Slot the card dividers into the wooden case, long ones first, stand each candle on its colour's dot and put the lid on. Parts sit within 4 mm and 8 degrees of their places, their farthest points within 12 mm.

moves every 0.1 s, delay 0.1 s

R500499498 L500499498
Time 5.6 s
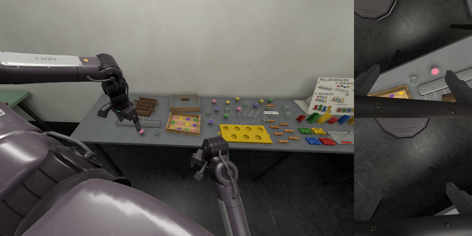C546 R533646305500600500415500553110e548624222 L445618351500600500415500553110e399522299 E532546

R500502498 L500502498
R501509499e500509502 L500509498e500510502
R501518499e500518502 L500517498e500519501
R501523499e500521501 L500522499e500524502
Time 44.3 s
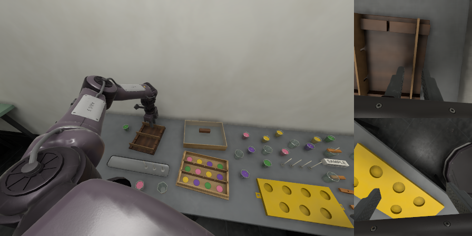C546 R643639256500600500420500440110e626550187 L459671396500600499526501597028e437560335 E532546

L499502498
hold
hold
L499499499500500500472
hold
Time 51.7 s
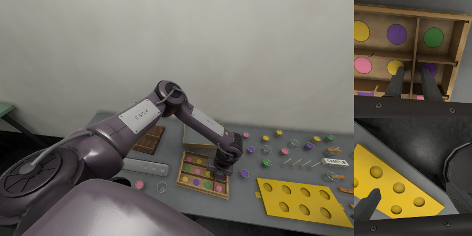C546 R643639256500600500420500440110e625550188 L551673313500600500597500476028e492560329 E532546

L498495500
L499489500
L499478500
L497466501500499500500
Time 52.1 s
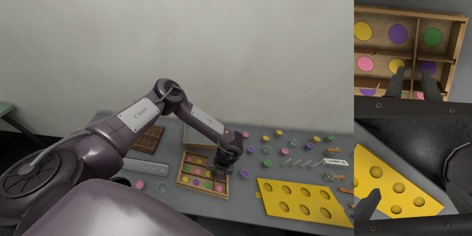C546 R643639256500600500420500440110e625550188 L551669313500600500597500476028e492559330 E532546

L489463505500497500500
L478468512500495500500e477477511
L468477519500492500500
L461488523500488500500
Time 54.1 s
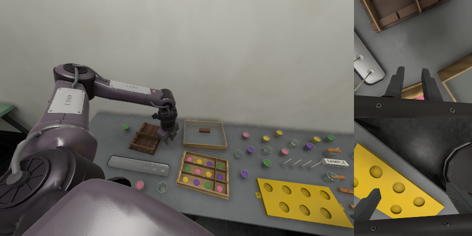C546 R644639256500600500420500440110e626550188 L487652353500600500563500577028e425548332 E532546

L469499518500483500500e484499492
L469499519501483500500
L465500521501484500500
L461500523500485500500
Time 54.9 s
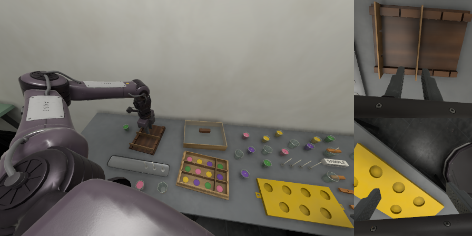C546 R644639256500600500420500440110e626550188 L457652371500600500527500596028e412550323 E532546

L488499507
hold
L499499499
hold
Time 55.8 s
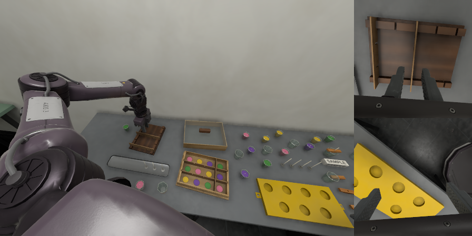C546 R644639256500600500420500440110e626550188 L453655374500600500526500597028e411551323 E532546

L501532499
L500531499
L499523499
L499513498
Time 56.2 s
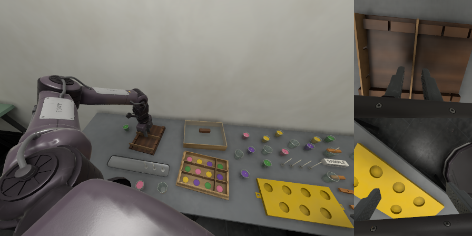C546 R644639256500600500420500440110e626550188 L453669374500600500526500597028e416555326 E532546

L499505499
hold
L500499499
hold
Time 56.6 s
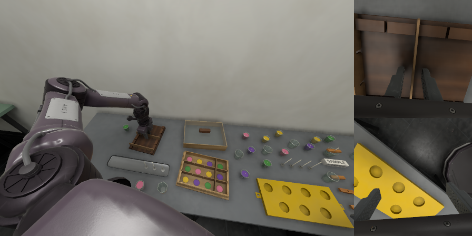C546 R644639256500600500420500440110e626550188 L453673374500600500526500597028e418557327 E532546

L500499499501500500472
hold
hold
hold
hold
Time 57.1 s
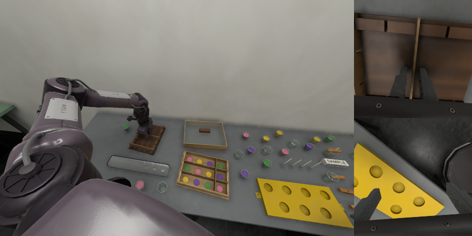C546 R644639256500600500420500440110e626550188 L453672374500600501526499597011e417557327 E532546

hold
L499498499
L499491499
L500482499
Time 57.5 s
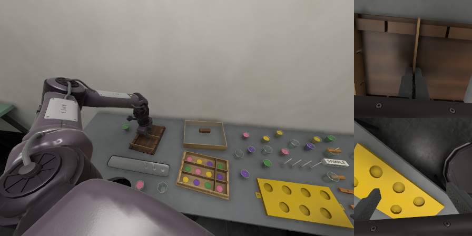C546 R644639256500600500420500440110e626550188 L453672374500600501526500597002e417557327 E532546

L501468498500501500500
L503456496500502500500
L511454490499505500500
L521459483499509501500
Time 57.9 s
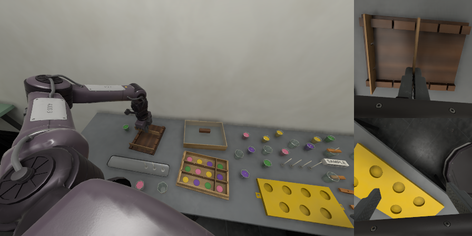C546 R644639256500600500420500440110e626550188 L455656373500600501528499596002e412553323 E532546

L529473478500514501500
L535486475500517501500e511494508
L534494475500518501500e514494510
L531498477500518500500e517496511
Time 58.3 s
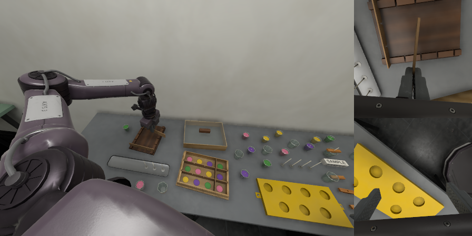C546 R644639256500600500420500440110e626550188 L468646364499600501549500587002e412550324 E532546

L529500478500518500500
L529500478500518500500
L529500478501518500500
L529499479501518500500
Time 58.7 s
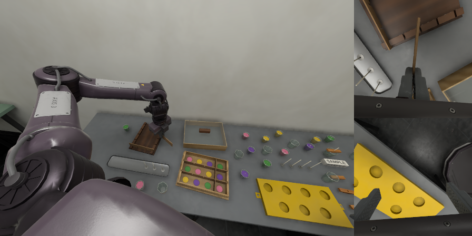C546 R644639256500600500420500440110e626550188 L482646354498600502571500570002e418548328 E532546

L529500478500518500500
L529500478500518500500e529495512
L529500479501518500500e529495511
L529499479501518500500
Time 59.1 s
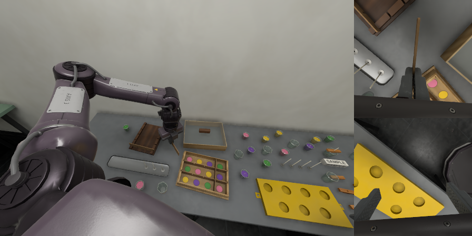C546 R644639256500600500420500440110e626550188 L497647344499600504590500544002e431547334 E532546

L529499478501517500500
L529499478500518500500
L529500479500518500500
L529500479501518500500
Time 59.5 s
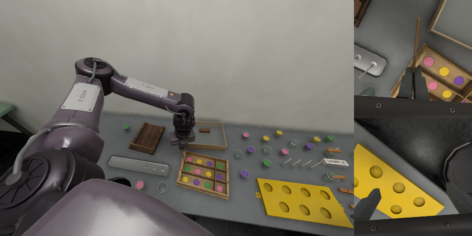C546 R643639256500600500420500440110e626550188 L509646336499600505598500521002e441546337 E532546

L529500478501518500500
L531500478501518500500e539496501
L535502475500517499500
L537506473500516499500
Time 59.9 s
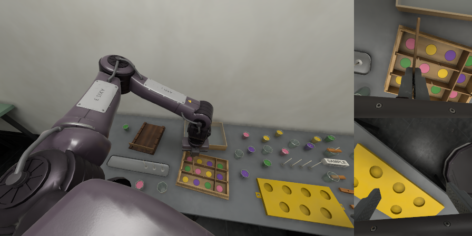C546 R643638256500600500420500440110e626549188 L523646326500600506600500493002e456545338 E532546

L532517476501512500500
L525526482501508500500
L514525489
L503519496500501499500
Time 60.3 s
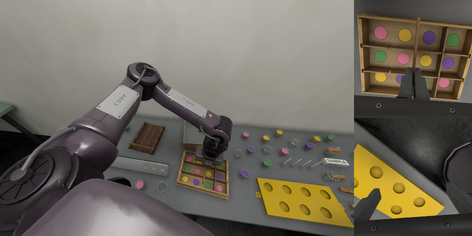C546 R643638256500600500420500440110e625550188 L537655317501600507597501476002e474550337 E532546

L498510499
L498502500
L499499500500500500500
hold
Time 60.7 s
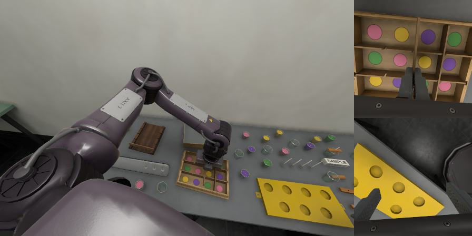C546 R643638256500600500420500440110e626550188 L537658317502600507597500476002e476553336 E532546

L499500499
L499505501
L498511502499500500500
L498511501
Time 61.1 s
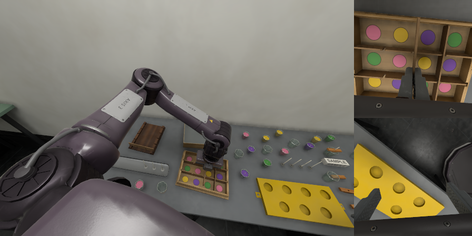C546 R643638256500600500420500440110e625550188 L537660317501600506597500476002e476554336 E532546

L498508500
L498505498
L498502497
L498500496
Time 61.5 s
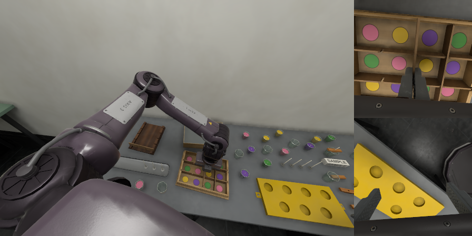C546 R643638256500600500420500440110e625550188 L537664317501600506597500476002e477556336 E532546

hold
L499501499
L499503500
L498507500498500500500
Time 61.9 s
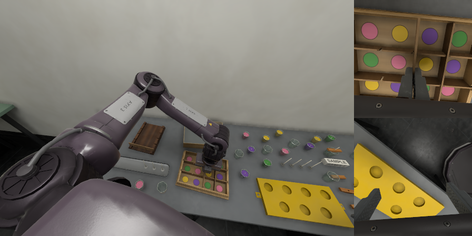C546 R643638256500600500420500440110e625550188 L537665316501600506597500476002e477557336 E532546

L499512500496500501500
L499514500496500501500
L498514500497500501500
L499511500
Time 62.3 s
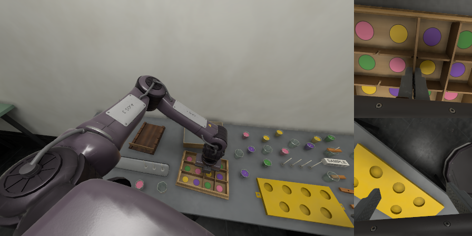C546 R643638257500600500420500440110e625550188 L537670316500600500597500476002e478560335 E532546

L498508499
hold
L498501500
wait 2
L498501500500500500526
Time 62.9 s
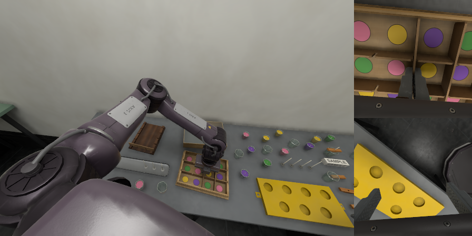C546 R643638257500600500420500440110e625550188 L537672316500600501597500476002e478562335 E532546

hold
hold
hold
hold
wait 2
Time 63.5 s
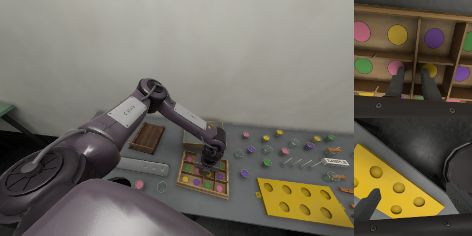C546 R643638256500600500420500440110e625550188 L537672316500600500597500476028e478562335 E532546

hold
L499495499e504495499
L499488500
L498476500
L496463500499499500500
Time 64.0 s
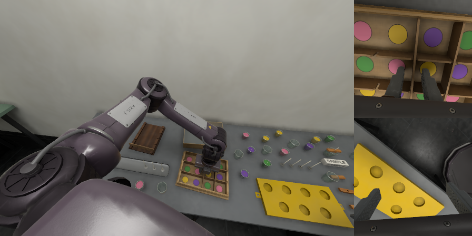C546 R643639256500600500420500440110e625550188 L537669316500600500597500476028e477559336 E532546

L489459504500496500500
L476464509500492500500
L467474513500488500500
L463486515500485500500
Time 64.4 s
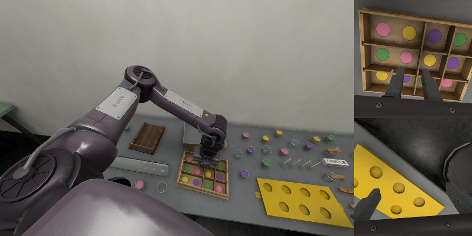C546 R643639256500600500420500440110e625550188 L530653319500600500599500485028e464550339 E532546

L464494514500483500500e464494502
L468498513499483500500
L470500511499483500500
L470500511500482501500
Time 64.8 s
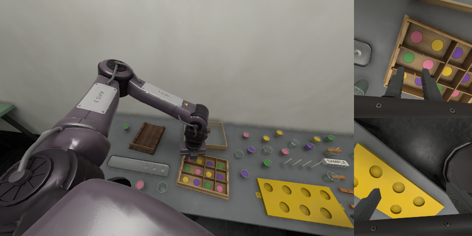C546 R643639256500600500420500440110e626550188 L517650325500600500600500507028e452549339 E532546

L469500512500482501500
L470500512500483500500
L470500511500483500500
L470500511500483500500
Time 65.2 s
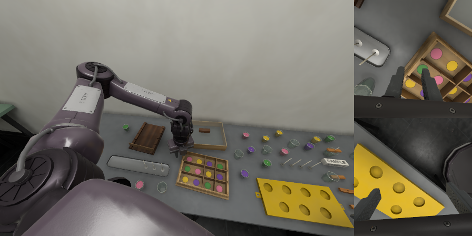C546 R643639256500600500420500440110e626550188 L504650330500600500594500534028e438550336 E532546

L470500512500482500500
L470499512500482500500e474499489
L470499511500483500500e475498488
L470500511501483500500
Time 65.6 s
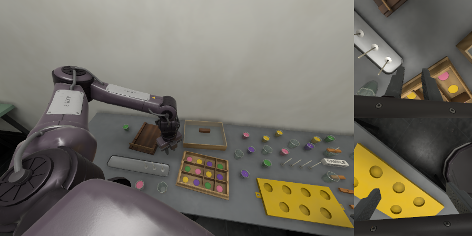C546 R644639256500600500420500440110e626550188 L491650335500600499581500559028e424550331 E532546

L470500511500483500500
L471499512500483500500
L470500512500482501500
L470500511500482501500
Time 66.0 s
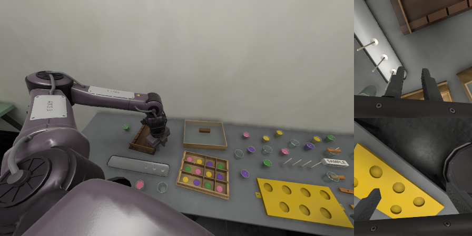C546 R644639256500600500420500440110e626550188 L477650341500600500560500580028e410551323 E532546

L468500512500483500500
L463500514500483500500
L459500516500484500500
L457501517501488500500
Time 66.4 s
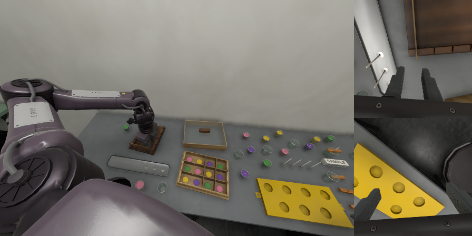C546 R644639256500600500420500440110e626550188 L464651346500600499539501592028e403552316 E532546

L463503515501493500500
L475505510500497500500
L487505505
hold
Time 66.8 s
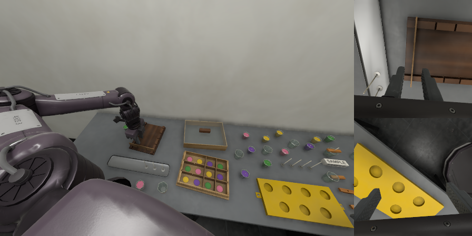C546 R644639257500600500420500440110e627550188 L448652353501600500527500596028e397553309 E532546

hold
hold
hold
L500508498500499500500
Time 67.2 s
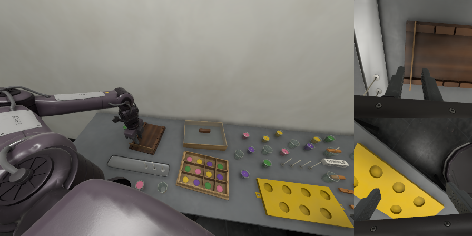C546 R644639257500600500420500440110e626550188 L447653353500600499527500596028e397553308 E532546

L500518498
L501531498501499501500
L500540499
L500535498
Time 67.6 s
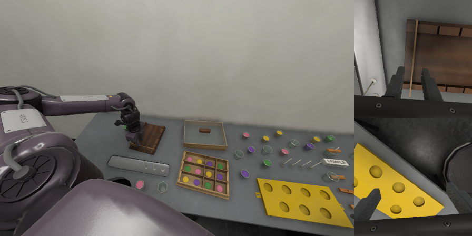C546 R644639257500600500420500440110e626550188 L448661353500600500526500597028e399554311 E532546

L500522498
L500510499
L499502499
hold
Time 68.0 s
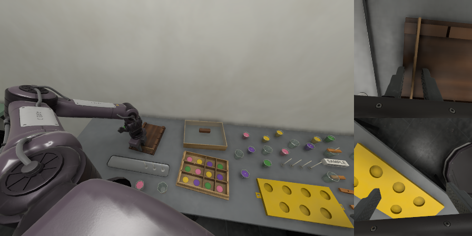C546 R644639256500600500420500440110e626550188 L447672352499600500526500597028e403556315 E532546

hold
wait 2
L500499499500500500472
hold
hold
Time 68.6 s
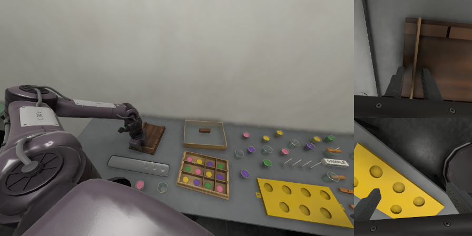C546 R644639256500600500420500440110e626550188 L448672352499600500526500597028e403556315 E532546

hold
hold
hold
L499496499
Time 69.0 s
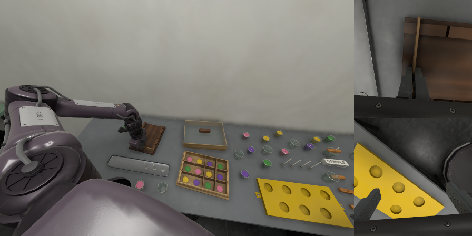C546 R644639256500600500420500440110e626550188 L448672352499600500526500597002e403556315 E532546

L499489499
L500476499
L501462499500501500500
L506456496500505500500
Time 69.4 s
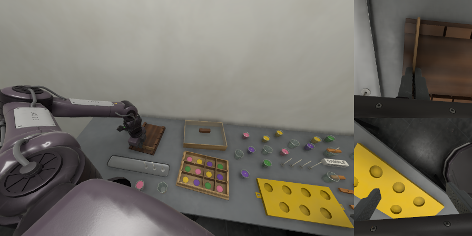C546 R644639256500600500420500440110e626550188 L448667352499600500526500597002e401555313 E532546

L516457491500509500500
L524465488500513501500
L528478487500516501500
L530489487500518501500
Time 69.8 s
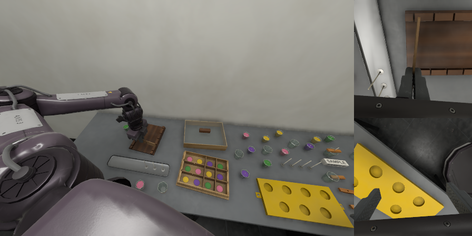C546 R644639257500600500420500440110e626550188 L456648349499600501541499591002e399553312 E532546

L528496487500518501500
L526499487500517500500e517496518
L526499487500517500500e518496519
L526499487501517500500e520498518
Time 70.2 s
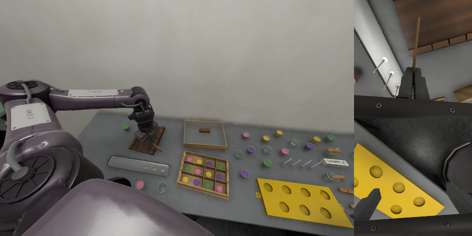C546 R644639256500600500420500440110e626550188 L467647344498600501562500579002e404552317 E532546

L527500487501518500500e521499517
L527499488500518500500e523497517
L526499488500517500500
L526500488501517500500
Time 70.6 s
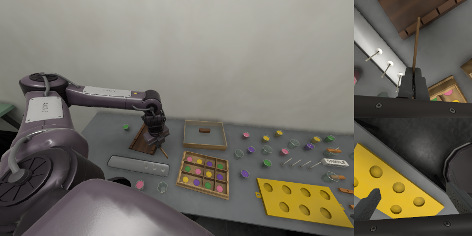C546 R644639257500600500420500440110e626550188 L479646339498600503581500559002e413551324 E532546

L526500487501517500500
L526499487500517500500
L527499488500518500500
L527500488501518499500
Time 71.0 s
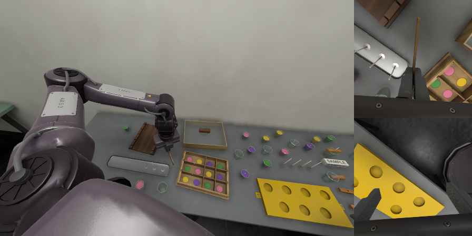C546 R644639256500600500420500440110e626550188 L491646334498600504593500536002e424551331 E532546

L526500488501517499500e531497511
L526499487501517500500
L526499488501517500500
L528502487500517500500
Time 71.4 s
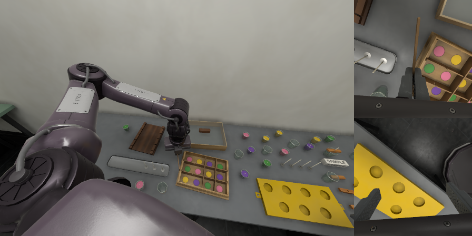C546 R644639256500600500420500440110e626550188 L504646328500600505600500509002e437550336 E532546

L532505485500517500500
L532512485501515499500
L529522487501512499500
L519526490500508500500
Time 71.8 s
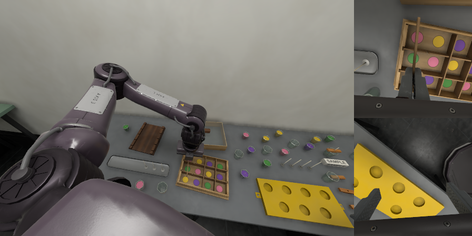C546 R643639256500600500420500440110e626550188 L518649323501600506599500483002e452552339 E532546

L508522495
L501513499500501499500
L498505500
hold
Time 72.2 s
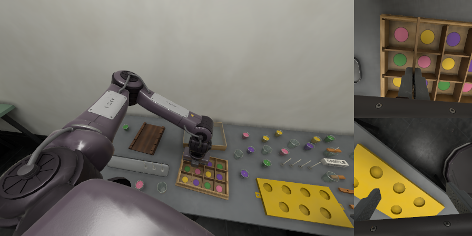C546 R643639256500600500420500440110e625550188 L523659320501600506597500476002e460557338 E532546

hold
hold
hold
L499499500
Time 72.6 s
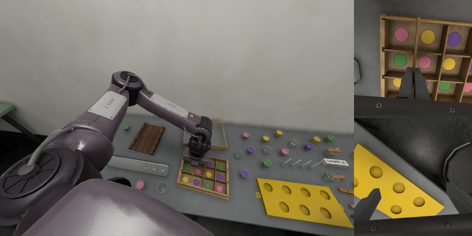C546 R643639256500600500420500440110e626550188 L523659320502600506597500476002e460557339 E532546

Le503497500
L498499501
hold
hold
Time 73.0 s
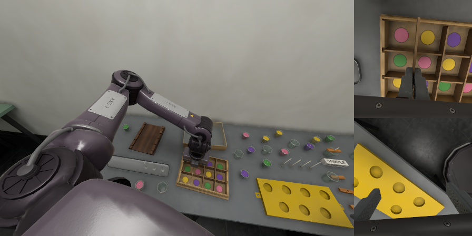C546 R643639256500600500420500440110e626550188 L523659320502600506597500476002e460557339 E532546

hold
L499506499
L499512499
L499512499
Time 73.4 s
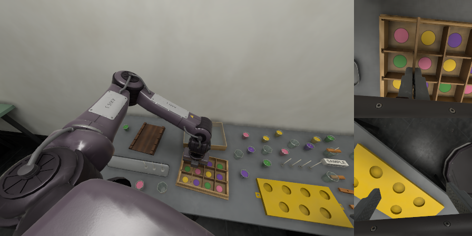C546 R643639256500600500420500440110e626550188 L523661320502600506597500476002e460557339 E532546

L499508500
L498505499
L497502496
L497500496
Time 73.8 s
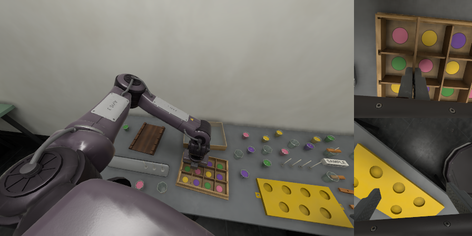C546 R643639256500600500420500440110e626550188 L523664320502600506597500476002e461560338 E532546

L498500497
L499501499
L499503500
L499508500498500501500
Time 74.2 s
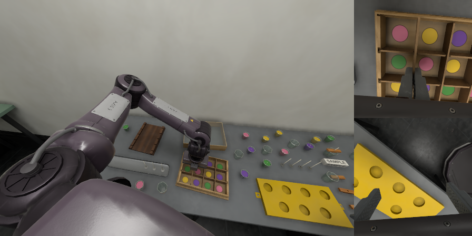C546 R643639256500600500420500440110e626550188 L523665319502600506597500476002e461560338 E532546

L499512500496500501500
L499514500496500501500
L498515500
L498511500499500500500
